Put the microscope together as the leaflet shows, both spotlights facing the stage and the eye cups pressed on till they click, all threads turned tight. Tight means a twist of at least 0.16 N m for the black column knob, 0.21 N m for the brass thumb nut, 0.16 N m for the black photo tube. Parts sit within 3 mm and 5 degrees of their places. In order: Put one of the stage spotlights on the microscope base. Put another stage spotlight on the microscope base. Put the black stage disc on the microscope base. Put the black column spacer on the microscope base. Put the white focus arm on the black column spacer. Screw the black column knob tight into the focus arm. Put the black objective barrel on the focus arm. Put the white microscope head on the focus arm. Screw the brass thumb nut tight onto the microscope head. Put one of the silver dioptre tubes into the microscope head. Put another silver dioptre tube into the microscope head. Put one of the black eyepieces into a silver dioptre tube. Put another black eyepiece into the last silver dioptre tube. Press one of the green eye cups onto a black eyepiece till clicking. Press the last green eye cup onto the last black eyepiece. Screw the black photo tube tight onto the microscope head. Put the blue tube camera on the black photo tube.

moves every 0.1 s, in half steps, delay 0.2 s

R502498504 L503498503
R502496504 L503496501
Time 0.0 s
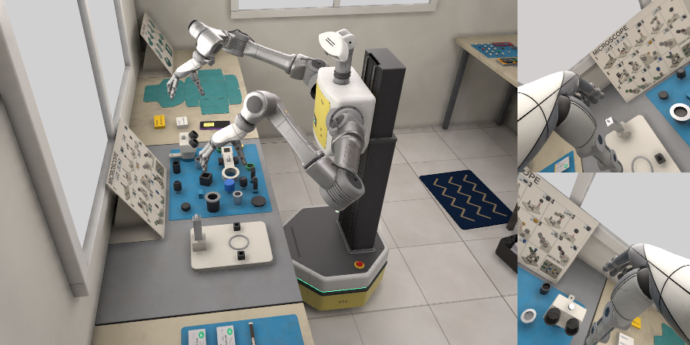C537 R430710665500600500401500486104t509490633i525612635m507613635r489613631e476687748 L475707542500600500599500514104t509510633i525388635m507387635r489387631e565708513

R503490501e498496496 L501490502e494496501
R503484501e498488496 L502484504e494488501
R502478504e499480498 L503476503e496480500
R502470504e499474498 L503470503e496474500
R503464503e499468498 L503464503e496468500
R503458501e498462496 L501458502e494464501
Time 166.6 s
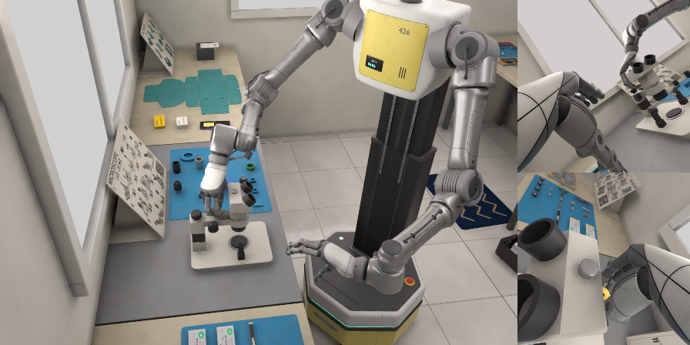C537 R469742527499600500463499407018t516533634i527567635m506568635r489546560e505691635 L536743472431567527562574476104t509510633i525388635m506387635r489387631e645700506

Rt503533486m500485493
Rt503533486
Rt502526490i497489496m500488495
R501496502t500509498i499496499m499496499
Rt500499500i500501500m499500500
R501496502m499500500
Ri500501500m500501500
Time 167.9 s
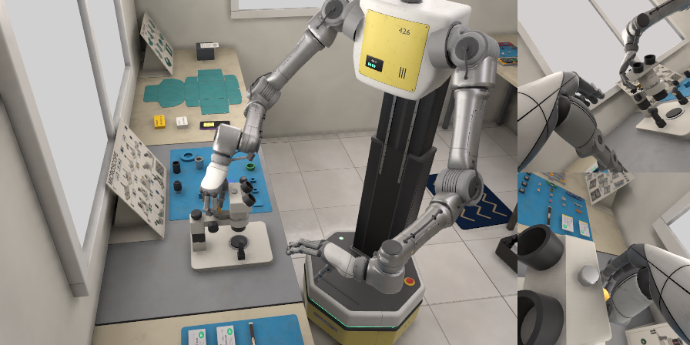C537 R469742527499600500460500408028t515528634i527571635m506573635r489546560e506692634 L536743472431567527562574476104t509510633i525388635m506387635r489387631e645700506

R501500502500460500500t500501500m500499500r500500505
R501498502500460500500r500500504
R502498504501460497500
R501496502501460497500r500500501
R501496502500460500500
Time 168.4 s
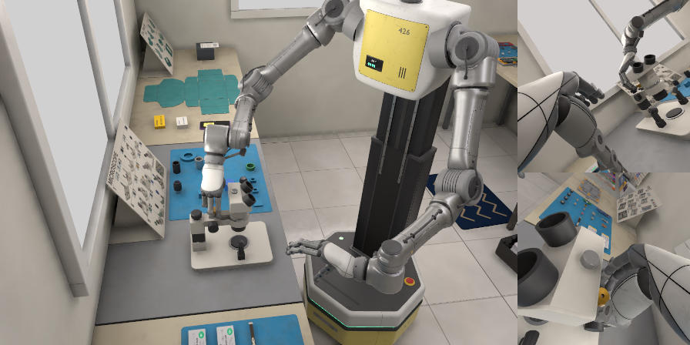C537 R469742527498600500493500400035t514525634i526576635m507576635r489543570e499684635 L536743472431567527562574476104t509510633i525388635m506387635r489387631e645700506

R501496502500462500500
R501498502502462499500
R501498502502462499500
R501498502501466497500
R501496502499472498500
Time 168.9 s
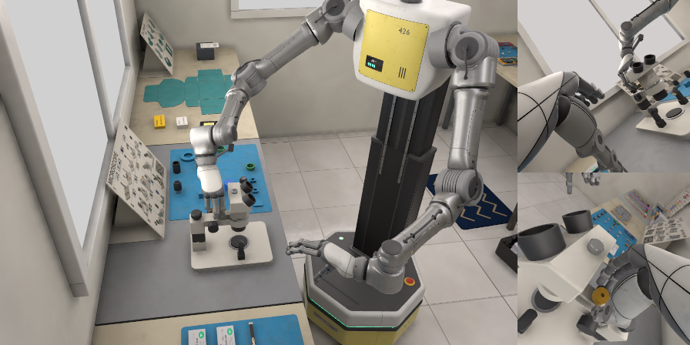C537 R469742527498600500529501404035t514525634i526576635m506576635r489543571e493676630 L536743472431567527562574476104t509510633i525388635m506387635r489387631e645700506

R503496501500484500500
hold
R502498504
hold
hold
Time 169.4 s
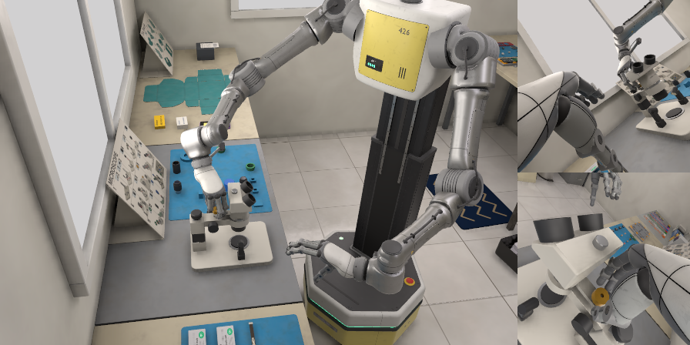C537 R469742527498600500548501412035t514525634i526576635m506576635r489543571e492673625 L536743472431567527562574476104t509510633i525388635m506387635r489387631e645700506

hold
hold
R502498504
hold
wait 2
Rt501504500i499498500m500496500
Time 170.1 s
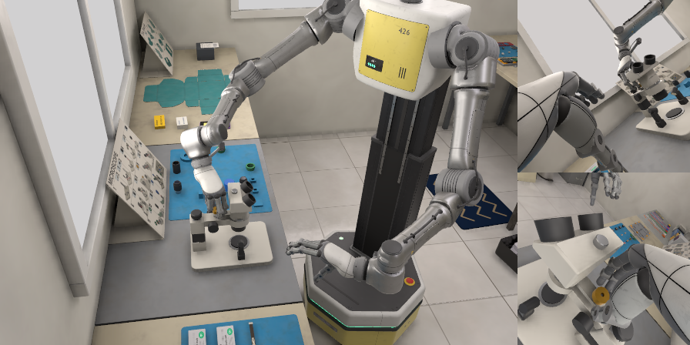C537 R469742527499600500547501412035t514525634i526576635m506576635r489543571e492673625 L536743472431567527562574476104t509510633i525388635m506387635r489387631e645700506

R501496502t501505500i499496500m500495500
Rt501505500m500495500
R503498501t501504500i500496500m500495500
Rt501504500i500496500m500495500
Rt500499500m500495500
Ri500496501m501500500
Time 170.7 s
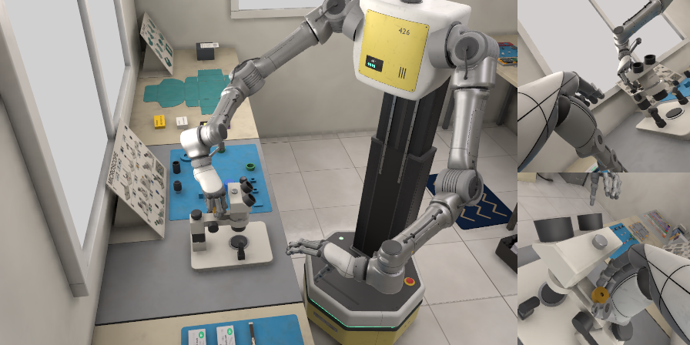C537 R469742527499600500547501412024t515530634i525571635m506570636r489543571e492673625 L536743472431567527562574476104t509510633i525388635m506387635r489387631e645700506

R502500504t501508498i500498499m500496498
Rt502522494i499493498m500491496r500500497
Rt504533488i498487495m499485493
Rt504534487i498485495m499484493r500500497
Rt504533486i498484494m499483492r500500497
Rt503532487r500500497
Rt503532487i497483494m500485493r500500497
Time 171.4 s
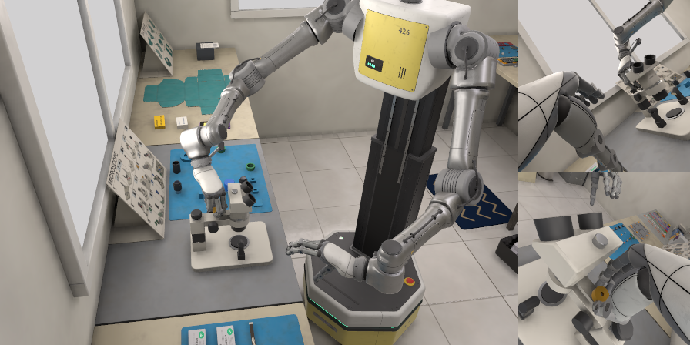C537 R468742527499600500547501412019t516533634i526569635m506567635r489543568e492673625 L536743472431567527562574476104t509510633i525388635m506387635r489387631e645700506

Rt503532487r500501497
Rt503532486r500501497
Rt503532486r500501497
Rt503532487
R505498502500502500500t503532487r500501498
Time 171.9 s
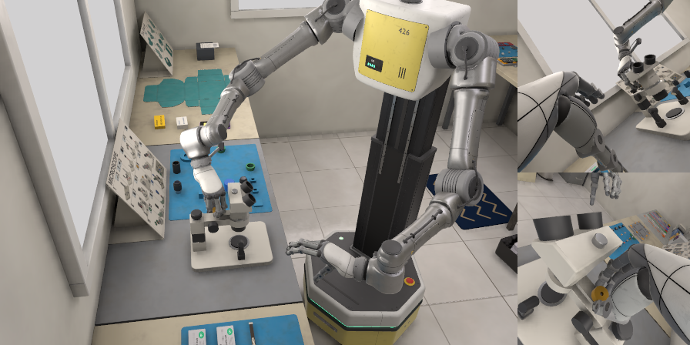C537 R468742527498600500547501412018t516533634i526569635m506567635r489544563e492673625 L536743472431567527562574476104t509510633i525388635m506387635r489387631e646700506

R505498502500514500500t503532487
R505498502500528500500t503532487r500502499
R505498502500534500500t503532487
R505498502498536501500t503532486
R505498502498538501500t503532486
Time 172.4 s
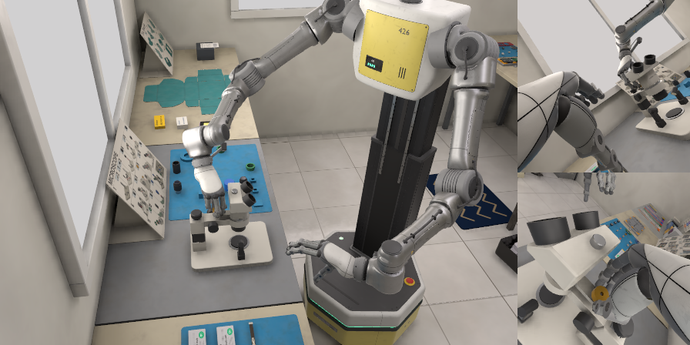C537 R468742527499600501535501406018t516533634i526569635m507567635r489546560e493675629 L536743472431567527562574476104t509510633i525388635m506387635r489387631e646700506

R503498501498538501500t503532487i497485495
R503498501498536501500t503532487m499483493
R503496501498536501500t503532487
R502496499498538501500t503532487
R500498500498538501500t503532487m499482492
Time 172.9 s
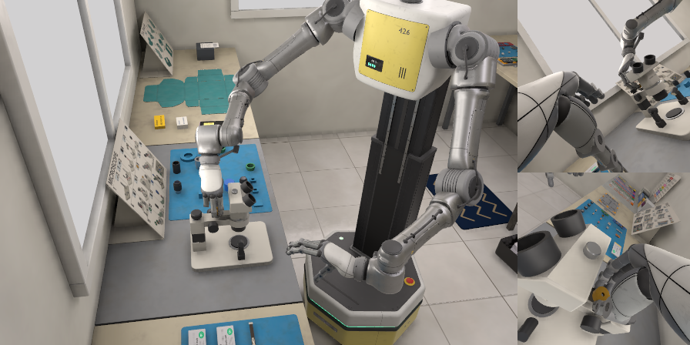C537 R469742527499600500506501400018t516533634i526567635m507569635r489547560e495680634 L536743472431567527562574476104t509510633i525388635m506387635r489387631e645700506

R500498500498538501500t503532487
R500498500499538503500t503533486i497487495
R496498502501538502500t503532487
R494498502500536500500t503533487i497490496
R494498502498524501500t503533486m500481491
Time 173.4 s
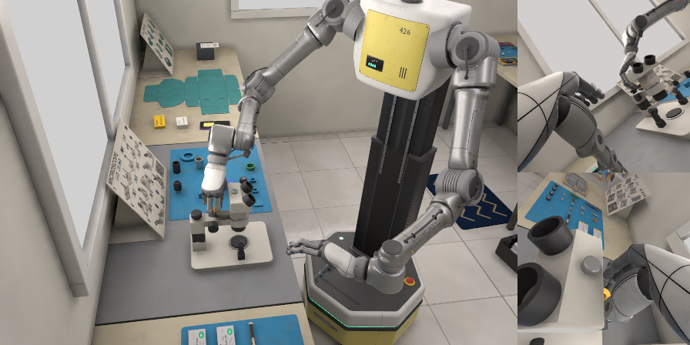C537 R470742527499600500473499404018t516533634i526565634m506569636r489547560e502688636 L536743472430567527562575476104t509510633i525388635m506387635r489387631e645700506

Rt503533486
R495498504501502502500t503533486
Rt503533487m499482492
Rt502525491i499491497m499486494
R497496503t501509498i500497499m500495498
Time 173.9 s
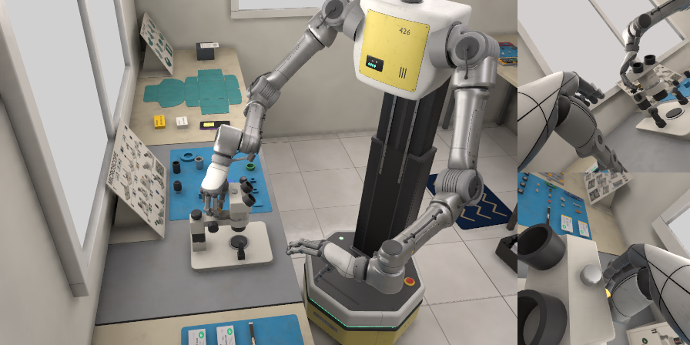C537 R469742527499600499457499410018t516533634i525566634m507569636r489547560e506692635 L536743472431567527562574476104t509510633i525388635m506387635r489387631e645700506

Rt500499500i500501500m501500500
Rm501501500
Ri499501500m500501500
Rt500500499m500501500
Rt500498500i500502500m500503500
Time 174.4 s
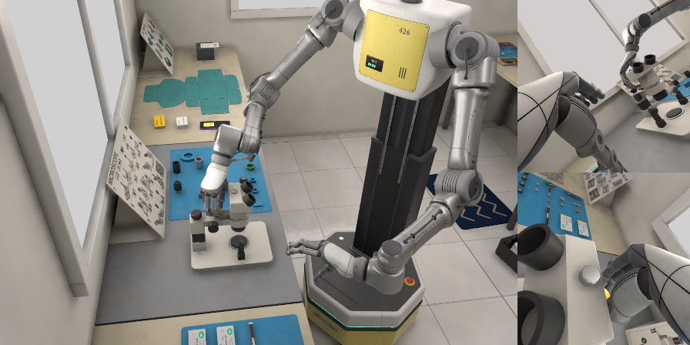C537 R469742527499600500457499410023t515530634i526568635m507570636r489547560e506692635 L536743472431567527562574476104t509510633i525388635m506387635r489387631e645700506

Rt499494500i500507500m500506500r500499503
R501494502t498491500i500513500m500509500r500499505
R501478506t498490499i500514500m500510499r500499506
R498462516t499491500i500511501m500509500r500499506
R489468546i500505501m500506500r500499505
R482484580i500501500r500498504
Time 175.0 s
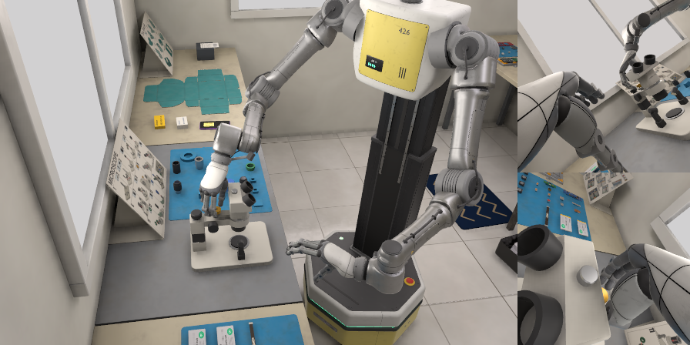C537 R469740528498600500457499410042t514522634i525581635m507580636r489546565e506691635 L536743472431567527562574476104t509510633i525388635m506387635r489387631e645700506

R474498602500502500500e485490587
R472508608
R471514610501504497500r500500501
R471516610501504497500
R472518608
